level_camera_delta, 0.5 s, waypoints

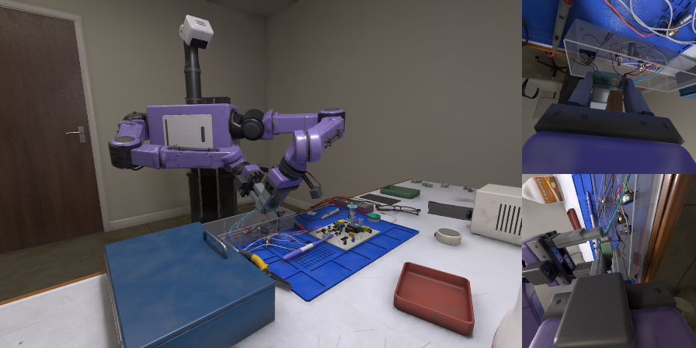R 13 218 681, 54 56 -63, -40 83 40, 16. L 18 215 658, -43 82 38, -71 -6 -70, 54. Camera 294, 0 19 98, 100 1 0

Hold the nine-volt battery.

R500500499500501500484 L499500500500500500510
